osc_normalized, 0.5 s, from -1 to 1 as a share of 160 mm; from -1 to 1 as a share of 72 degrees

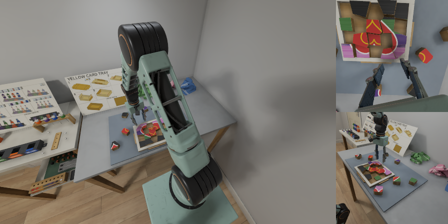R 510 91 68, 0 -1 -100, -25 97 0, 57. Base. Camera -9 103 703, 60 -27 -75, -41 -91 0

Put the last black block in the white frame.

[0.592, 0.387, 0.001, 0.004, 0.000, -0.427, 0.17, 0.000, 0.000, 0.000]
